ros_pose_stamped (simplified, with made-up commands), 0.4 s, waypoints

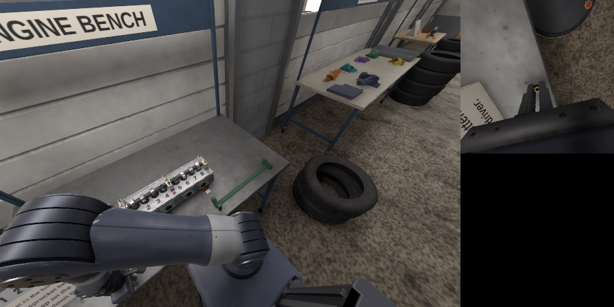R 261 365 14, 0 0 -100, -100 5 0, 10. Base. Head -40 48. Camera 1 104 778, 51 -43 -74, -65 -76 0
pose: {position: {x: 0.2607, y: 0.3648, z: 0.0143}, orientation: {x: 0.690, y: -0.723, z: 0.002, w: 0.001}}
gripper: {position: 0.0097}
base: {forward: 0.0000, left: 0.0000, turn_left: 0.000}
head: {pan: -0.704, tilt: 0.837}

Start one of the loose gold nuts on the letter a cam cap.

pose: {position: {x: 0.2609, y: 0.3641, z: 0.0310}, orientation: {x: 0.690, y: -0.723, z: 0.002, w: 0.001}}
gripper: {position: 0.0002}
head: {pan: -0.701, tilt: 0.837}
